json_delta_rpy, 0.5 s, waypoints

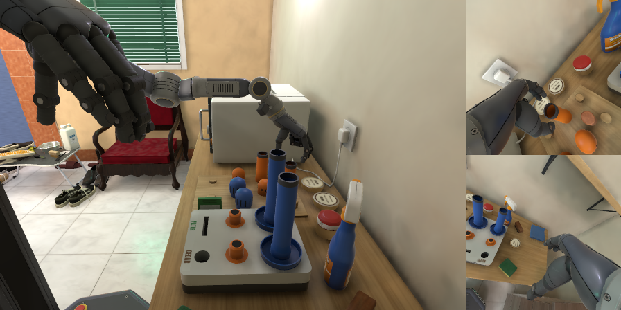R 290 -270 413, 0 0 -100, 90 -44 0, 96, tips 15 -12 123, 21 106 124, 4 106 125, -13 107 122, -28 104 102. L 708 125 144, 0 0 -100, -89 46 0, 57, tips 15 -11 124, 23 -83 125, 7 -83 125, -10 -40 66, -21 -39 59. Base. Camera 384 -543 488, 18 89 -43, 98 -20 0

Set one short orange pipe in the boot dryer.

{"right": {"position": {"x": -0.1, "y": 0.1, "z": 0.1}, "thumb": {"thumb_x": 0.0, "thumb_y": 0.1, "thumb_z": 0.0}, "ring": {"ring_x": 0.0, "ring_y": -0.1, "ring_z": 0.0}}, "left": {"position": {"x": 0.0, "y": 0.0, "z": -36.0}, "grip": 0.31, "thumb": {"thumb_x": 0.0, "thumb_y": -14.9, "thumb_z": 0.1}, "index": {"index_x": 0.0, "index_y": 15.8, "index_z": 0.1}, "middle": {"middle_x": 0.0, "middle_y": 16.6, "middle_z": 0.1}, "ring": {"ring_x": -0.1, "ring_y": 0.0, "ring_z": -0.2}, "little": {"little_x": 0.3, "little_y": 0.0, "little_z": 0.0}}, "base": {"forward": -0.3, "left": 0.4, "turn_left": 0.0}}
